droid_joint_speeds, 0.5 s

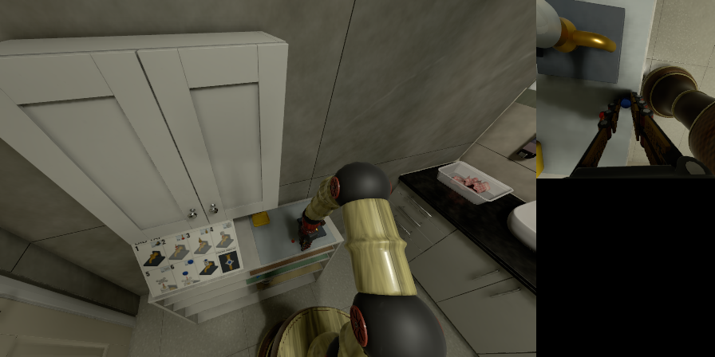R joints 1 15 46 99 1 21 -118, 487 -7 36, -1 1 -100, -90 -44 0, 21. Torso joints 268. Camera 59 190 962, 71 -1 -70, -2 -100 0

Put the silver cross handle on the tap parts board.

[0.00, 0.00, 0.00, 0.00, 0.00, 0.00, 0.00, 0.77, 0.000]
